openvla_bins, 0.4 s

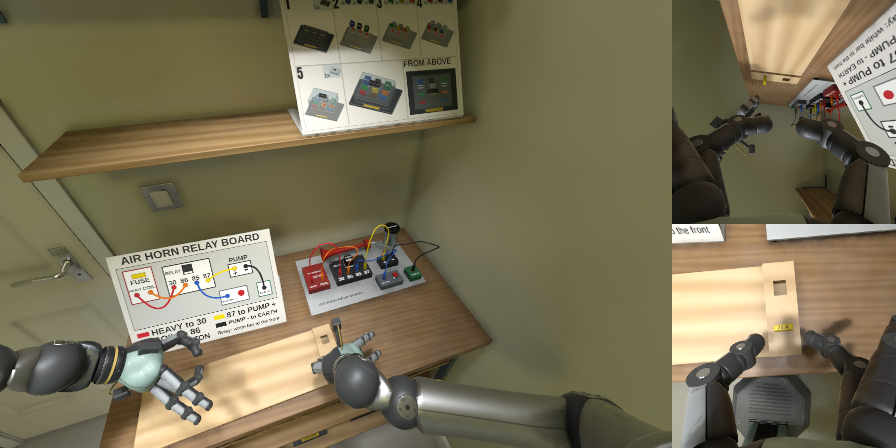R -1 327 676, -15 29 95, 95 -22 22, 38, tips 0 -29 145, 23 101 131, 0 27 147, -23 103 129. L -287 294 588, 67 30 68, -43 -58 69, 21, tips 0 21 129, 23 -103 129, 0 -18 130, -23 -102 129. Base. Camera 791, 0 -77 -64

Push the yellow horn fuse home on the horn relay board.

124 138 148 120 131 121 77 128 128 128 128 128 128 128 128 128 128 128 128 128 128 128 128 128 128 43 128 128 128 128 128 128 128 128 128 128 128 128 128 128 128
